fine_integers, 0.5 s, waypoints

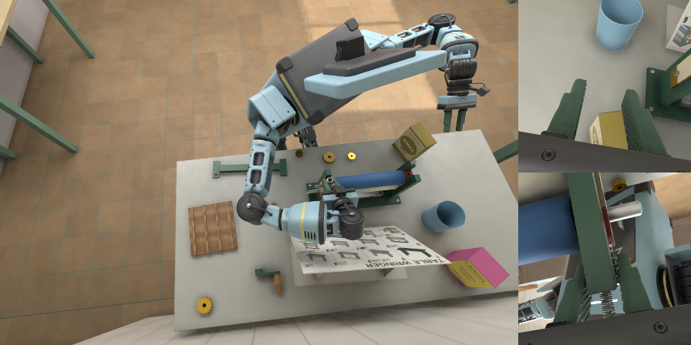R 360 -214 1089, -73 42 -55, -50 -87 1, 24. L 479 283 1126, 66 -38 -64, -50 -87 0, 36. Base. Camera 473 -591 1962, -31 21 -93, 59 81 -2
36034,-21373,108946,-24820,6719,13436,2443,47925,28268,112560,25734,-6848,11985,3619,0,0,0

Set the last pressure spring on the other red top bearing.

36030,-21373,110655,-24822,6722,13432,3272,47925,28278,112588,25736,-6845,11978,3619,-3,-7,0
